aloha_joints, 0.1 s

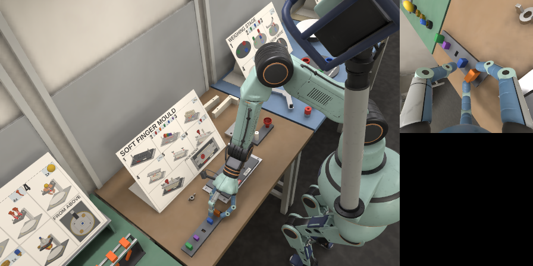R joints -38 38 123 -62 -33 -169, 271 428 44, -1 70 -72, 1 -72 -70, 42, tips 0 -29 147, 25 15 147, -25 14 147. Torso joints 235. Base. Camera -185 866 1146, 50 -47 -73, -77 -63 -12
[-0.670, 0.658, 2.154, -1.074, -0.576, -2.958, 0.30, 0.000, -0.029, 0.147, 0.025, 0.015, 0.147, -0.025, 0.014, 0.147, 0.235, 0.000, 0.000, 0.000]

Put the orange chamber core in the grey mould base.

[-0.670, 0.657, 2.154, -1.073, -0.576, -2.958, 0.25, 0.000, -0.023, 0.147, 0.020, 0.012, 0.147, -0.021, 0.012, 0.147, 0.235, 0.000, 0.000, 0.000]
